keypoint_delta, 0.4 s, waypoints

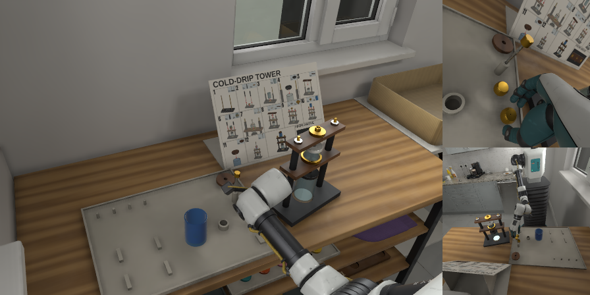R 125 786 753, 0 100 0, 3 0 100, 38, tips 15 20 124, 24 74 125, 6 73 125, -10 40 66, -22 39 59. Base. Camera 825, 2 60 80, 100 -4 0

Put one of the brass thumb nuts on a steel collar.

R500513500499500496499500505t500500500i500499500m500499500r500500500l500500500 B500500500
